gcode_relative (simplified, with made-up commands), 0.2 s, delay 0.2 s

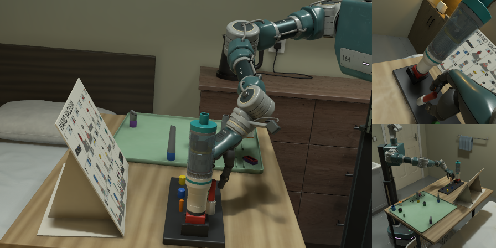R 638 130 95, 4 0 -100, 100 0 4, 29, tips 15 25 124, 23 69 126, 6 68 125, -10 41 62, -22 39 56. Base. Camera 1276 1102 615, -47 -83 -31, -88 47 7

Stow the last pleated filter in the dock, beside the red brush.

G91 G1 X-14.4 Y-14.8 Z34.3 A0.0 B0.0 C6.8 S55.5
M100 (thumb) 0.0 -2.2 0.0
M100 (index) 0.0 2.7 0.4
M100 (middle) 0.1 2.4 0.0
M100 (ring) 0.0 0.1 1.1
M100 (little) -0.4 0.0 1.2
